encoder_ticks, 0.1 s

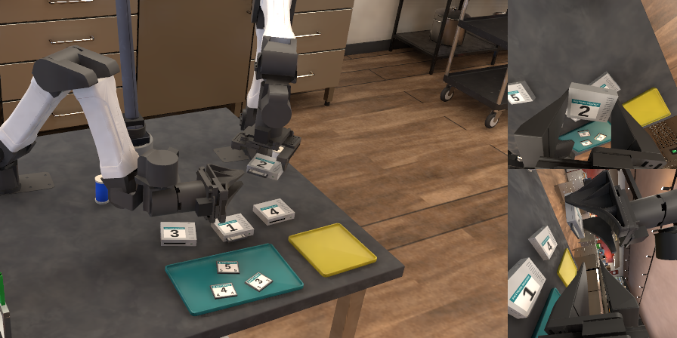R joints 37 34 123 -68 42 90, 345 110 123, 8 100 1, 0 -1 100, 24. L joints 24 -2 109 70 89 -23, 277 218 106, 3 -3 -100, 73 68 0, 69. Camera 1404 -461 857, -75 43 -51, 44 89 11
2468,2440,3444,1275,2520,3077,24,2324,2029,3291,2849,3063,1792,69

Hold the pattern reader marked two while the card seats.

2467,2440,3444,1275,2520,3077,24,2329,1969,3392,2805,3065,1939,64
